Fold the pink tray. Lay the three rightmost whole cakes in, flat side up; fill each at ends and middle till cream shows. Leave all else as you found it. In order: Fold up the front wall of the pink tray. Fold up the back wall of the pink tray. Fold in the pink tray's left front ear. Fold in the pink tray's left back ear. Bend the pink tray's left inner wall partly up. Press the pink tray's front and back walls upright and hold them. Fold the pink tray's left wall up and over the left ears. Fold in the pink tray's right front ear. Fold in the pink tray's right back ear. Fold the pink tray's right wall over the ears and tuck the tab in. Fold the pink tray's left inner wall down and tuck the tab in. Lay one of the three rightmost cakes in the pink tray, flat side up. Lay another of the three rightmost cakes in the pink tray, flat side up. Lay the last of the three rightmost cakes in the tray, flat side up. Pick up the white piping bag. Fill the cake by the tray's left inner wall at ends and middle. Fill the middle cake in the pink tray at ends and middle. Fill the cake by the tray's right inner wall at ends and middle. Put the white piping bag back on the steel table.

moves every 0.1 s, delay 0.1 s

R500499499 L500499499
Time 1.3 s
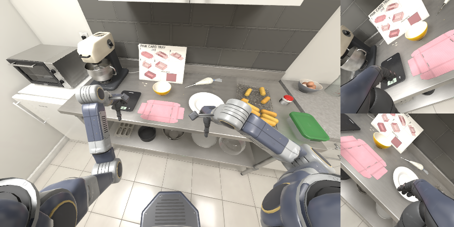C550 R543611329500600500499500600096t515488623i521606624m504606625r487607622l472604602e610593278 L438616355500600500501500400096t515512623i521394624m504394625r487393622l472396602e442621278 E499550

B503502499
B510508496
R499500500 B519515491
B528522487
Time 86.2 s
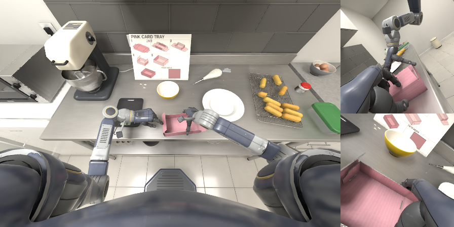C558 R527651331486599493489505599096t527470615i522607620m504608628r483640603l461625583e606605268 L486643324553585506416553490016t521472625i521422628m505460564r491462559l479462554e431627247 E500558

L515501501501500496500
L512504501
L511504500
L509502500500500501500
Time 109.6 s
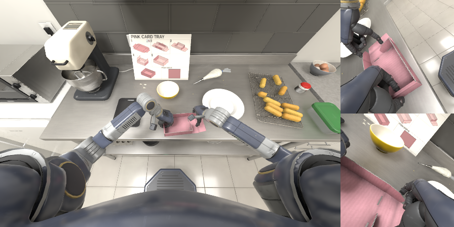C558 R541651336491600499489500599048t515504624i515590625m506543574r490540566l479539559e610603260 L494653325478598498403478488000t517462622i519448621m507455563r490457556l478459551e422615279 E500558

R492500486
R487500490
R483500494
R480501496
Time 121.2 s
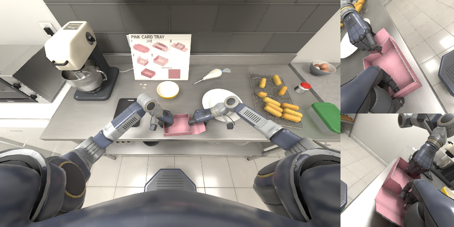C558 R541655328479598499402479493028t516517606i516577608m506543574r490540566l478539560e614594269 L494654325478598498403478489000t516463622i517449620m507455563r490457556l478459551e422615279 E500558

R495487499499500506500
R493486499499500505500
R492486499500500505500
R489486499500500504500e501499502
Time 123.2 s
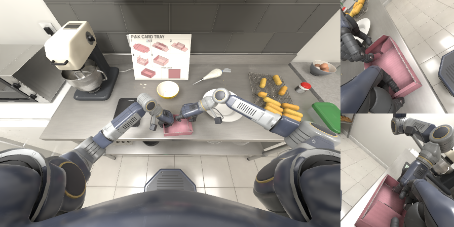C558 R523640326485599499401485493026t516519606i516577608m506543574r490540566l478539560e613584282 L494653325478598498403478489000t516463622i517449620m507455563r490457556l478459551e422615279 E500558

R511485501500500495500t500499500e506484502
R525486501e511489490
R538489502500500500500t500498501e515494478
R544495503500500505500e514504470
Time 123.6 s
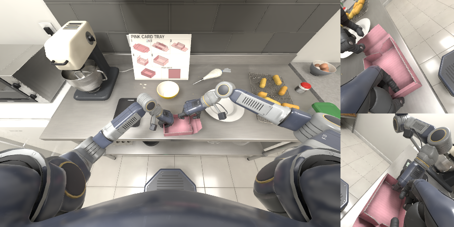C558 R530633327493600500400493493026t516519606i516577608m506543574r490540566l478539560e617577282 L495653325478598498403478489000t516463622i517448620m507455563r490457556l478459551e422615279 E500558

R545500503499500510500e510514466
R543503503498500517500e504523467
R537505504498500520500e498526474
R521504502499500514500e496517487
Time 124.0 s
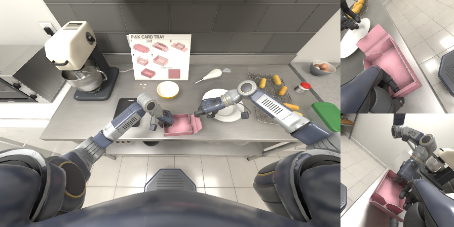C558 R549632328477597499403477494028t516517607i516577608m506543574r490540566l478539560e621583267 L494654325478598498403478489000t516463622i517448620m507455563r490457556l478459551e422615279 E500558

R506501500
R499500500
hold
hold
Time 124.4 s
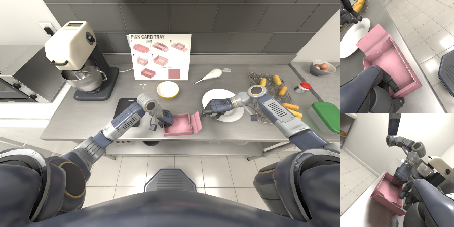C558 R554633329465594498407465494028t516517607i516577608m506543574r490540566l478539560e620587264 L494654325478598498403478489000t516463622i517448620m507455563r490457556l478459551e422615279 E500558

hold
Rt501500501i500501502
Rt502496508i499507510
Rt502486515i498517516
Rt498477515i499522513
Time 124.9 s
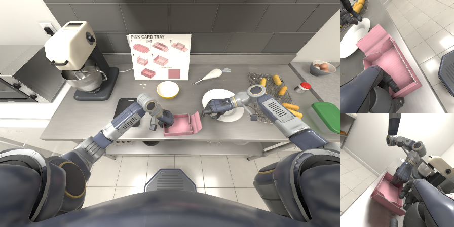C558 R554633329466594498406466494030t517516609i516579612m506543574r490540566l478539560e620587264 L494654325478598498403478489000t516463622i517448620m507455563r490457556l478459551e422615279 E500558

Rt498476508i500516506
Rt499486502i501507501
Rt500494499i501505499
Rt499498499
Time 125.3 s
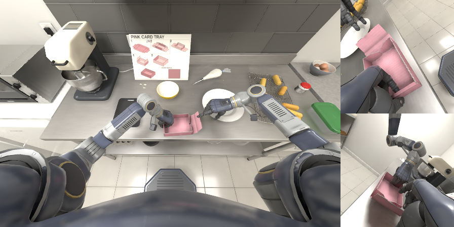C558 R554633329466594498406466494066t516492624i515602625m506543574r490540566l478539560e620587264 L494654325478598498403478489000t516463622i517448620m507455563r490457556l478459551e422615279 E500558

hold
hold
Rt504505501i504497501m500494498r500496497l501498496
Rt507520502i506494502m499499492r500498494l501499495
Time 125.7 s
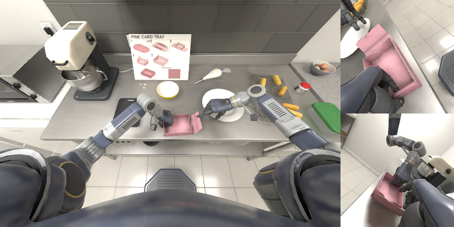C558 R554633329466594498406466494071t515488623i515606624m506543574r490540566l478539560e620587264 L494654325478598498403478489000t516463622i517448620m507455563r490457556l478459551e422615279 E500558

Rt505532503i505484504m499499492r500499494l501499495
Rt503532501i503484503m500500493r500500495
Rt501522499i501484502
Ri500484501
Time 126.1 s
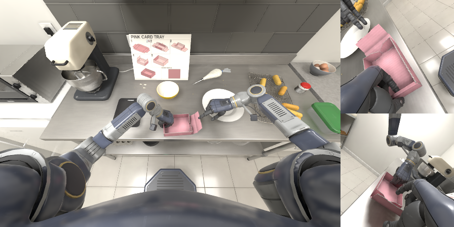C558 R554633329466594498406466494033t521517626i521591627m505541566r490538560l479538554e620587264 L494654325478598498403478489000t516463622i517448620m507455563r490457556l478459551e422615279 E500558

Rt500504499i499484499m500500499
Ri499487499
Ri500492498
Ri500493498
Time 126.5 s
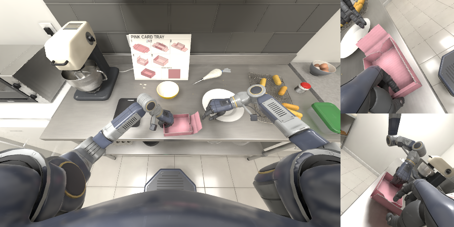C558 R554633329466594498406466494012t521528625i521572627m506540564r490537559l479538554e620587264 L494654325478598498403478489000t516463622i517448620m507455563r490457556l478459551e422615279 E500558

hold
hold
R501505500500500502500
R501513501500499504500
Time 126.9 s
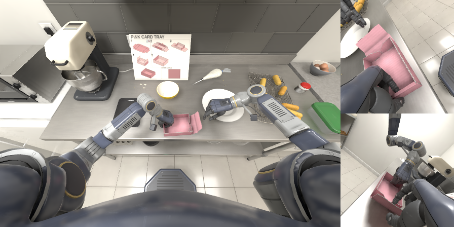C558 R554633329466594498406466494009t521528624i521565625m506540564r490537559l479538554e620587264 L494654325478598498403478489000t516463622i517448620m507455563r490457556l478459551e422615279 E500558

R499526501500499504500
R496534500500500504500e489518502
R490526498500500504500
R486511498500500505500
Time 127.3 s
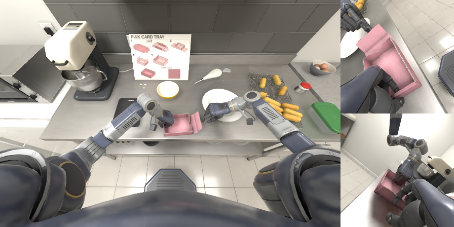C558 R553644329460591497409460493009t521528624i521565625m506540564r490537559l479538554e616593264 L494654325478598498403478489000t516463622i517448620m507455563r490457556l478459551e422615279 E500558

R483498498499500506500
R481491498499500506500
R480491499500500507500
R480493499500500508500e494507502
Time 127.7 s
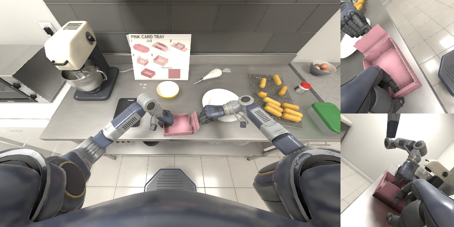C558 R546645328452588496413452494009t521528624i521564625m506540564r490537559l479538554e613598264 L494654325478598498403478489000t516463622i517448620m507455563r490457556l478459551e422615279 E500558

R481496498499500507500
R481500498499500507500i500501500
R483503498i500502500
R486505498i500503501
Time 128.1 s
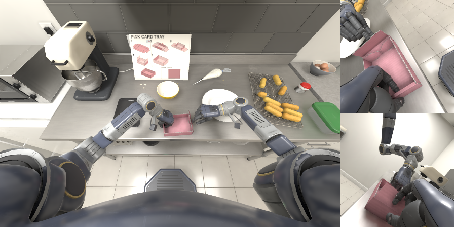C558 R538643328442581496419442494008t521528624i521564625m506540564r490537559l479538554e610602265 L494654325478598498403478489000t516463622i517448620m507455563r490457556l478459551e422615279 E500558

R487504499501500498500i500505502
R488502499501500495500i500506502
R490501499501500488500i500505501e508487508
R492501499501500481500i501502500e514477514
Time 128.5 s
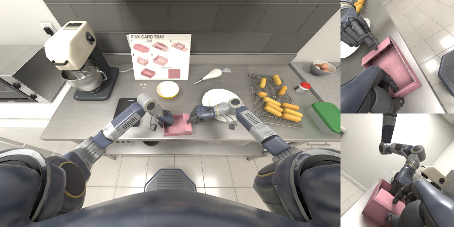C558 R532644328444583496417444494010t521528624i521567626m506540564r490537559l479538554e609603265 L494654325478598498403478489000t516463622i517448620m507455563r490457556l478459551e422615279 E500558

R493502499502500477500i501497499
R494504499502500478500i500493498
R495507500502500481500i499490497
R497508500501501485500i499489497
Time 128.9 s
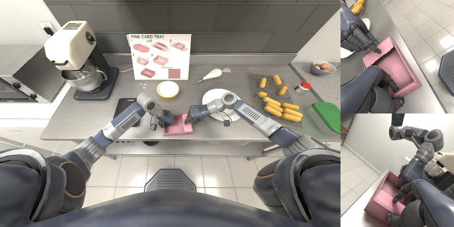C558 R531646327472596498404472493011t521528625i522567626m506540564r490537559l479538554e614592273 L494653325478598498403478489000t516463622i517448620m507455563r490457556l478459551e422615279 E500558

R499507499501501491500i499491497
R500507500501500496500t500502500i499495499
R501506500e499498503
R502505500
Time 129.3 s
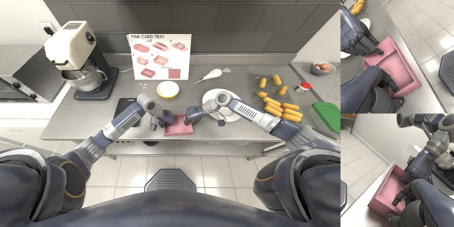C558 R531649327488599499401487493007t521527625i520559623m506540564r490537559l479538554e614587278 L494653325478598498403478489000t516463622i517448620m507455563r490457556l478459551e422615279 E500558

hold
Rt500499500i502512503
Rt500499500i503515503
Ri504515503
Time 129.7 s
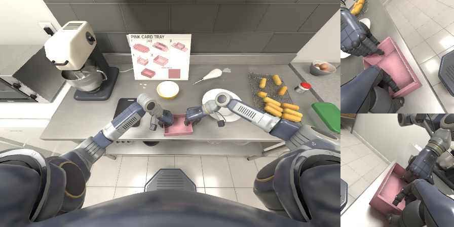C558 R531650328488599500401488493007t521529625i520561625m506540564r490537559l479538554e614587278 L494654325478598498403478489000t516463622i517448620m507455563r490457556l478459551e422615279 E500558

Ri503509501
Ri501500500
hold
hold
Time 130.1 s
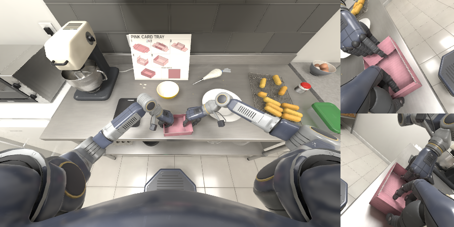C558 R531650328488599500401488493015t521528625i524576627m506540564r490537559l479538554e614587278 L494654325478598498403478489000t516463622i517448620m507455563r490457556l478459551e422615279 E500558

hold
R500501499500500499500t494505500i491501499m501503510r500503507l500501506
R500502500500500497500
R500502500500500495500
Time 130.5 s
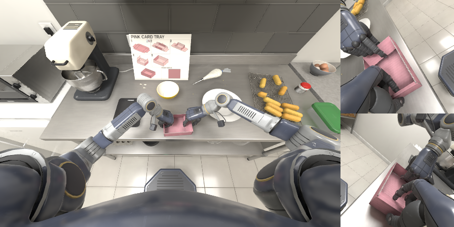C558 R531650327488599499401488493014t520529625i522575627m506540566r490538560l479538555e614587278 L494654325478598498403478489000t516463622i517448620m507455563r490457556l478459551e422615279 E500558

R499502500501500494500t499505498i499491498l500501501
R499502500501500495500t502518493i502476494m500501498r500500498l500501498
R500502500500500495500t503530486i504466488m500500497r500500497l501500497
R499502499500500496500t504532484i504471488m500500497l501500497
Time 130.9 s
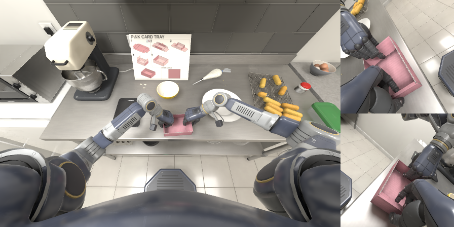C558 R532651328496600500400496493007t516534624i516568625m507543573r490540565l479539559e614584281 L494654325478598498403478489000t516463622i517448620m507455563r490457556l478459551e422615279 E500558

R498501499t504532484i504478491m500500497r500500497l501501497
R499500499500500499500m500500497r500500497l501500497
Rt502530485i501481492m500500497r500500497l500500498
R496500498t501529485m500500497r500500497l500500498
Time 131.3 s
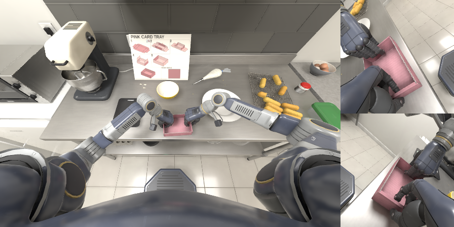C558 R532652328500600501400500493000t518540622i522557622m507543569r490540562l479540556e613583283 L494654325478597498403478489000t516463622i517449620m507455563r490457556l478459551e422615279 E500558

Rm500500497l500500498
hold
Rt504528484i500483492m500500497r499501498l500501498
hold
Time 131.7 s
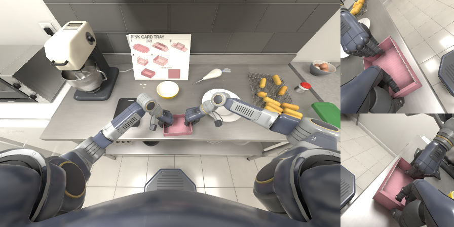C558 R533652328500600500400500493000t517542622i520557622m507543565r491540558l479539553e613583283 L494654325478597498403478489000t516463622i517449620m507455563r490457556l478459551e422615279 E500558

R496502499500499499500
R497504498500499498500i495483492m500502499r500501499l500501499
R497506497500499495500
R496508497500499492500
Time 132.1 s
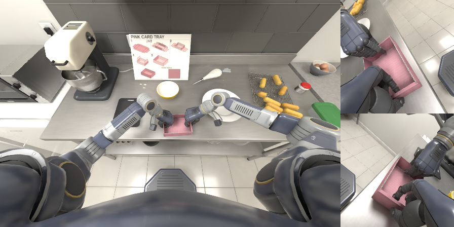C558 R533652328501600501400501493000t520541622i526556622m507544563r490541557l479541552e613582283 L494654325478597498403478489000t516463622i517449620m507455563r490457556l478459551e422615279 E500558

R496509498500500491500t503527486r500502499
R496511498500500491500t501526486i497480490e491491517
R496512498500499490500e490490518
R496512499501499491500e489494516
